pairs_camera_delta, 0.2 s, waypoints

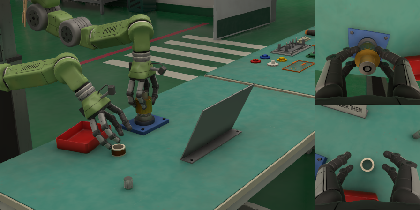R -118 92 1582, 60 80 10, -31 34 -89, 77, tips 18 -46 147, 18 46 146, -18 46 147, -18 -46 147. L -47 -9 1778, 3 94 35, -53 32 -79, 36, tips 20 25 146, 18 -27 146, -18 -27 146, -18 27 146. Base. Camera 700, -3 -94 -35

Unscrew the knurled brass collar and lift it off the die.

R: position x=+0 y=+0 z=+0 rotation rx=-0.1 ry=+0.1 rz=-0.2 grip=-1 index index_x=+0 index_y=+0 index_z=+0 middle middle_x=+0 middle_y=-1 middle_z=+0 ring ring_x=+0 ring_y=+0 ring_z=+0 | L: position x=+0 y=-1 z=+0 rotation rx=-0.9 ry=-27.2 rz=-10.1 grip=-15 thumb thumb_x=-1 thumb_y=-33 thumb_z=-16 index index_x=+0 index_y=+46 index_z=-26 middle middle_x=+0 middle_y=+46 middle_z=-25 ring ring_x=+0 ring_y=-45 ring_z=-25 | base forward=+0 left=+0 turn_left=+0.0
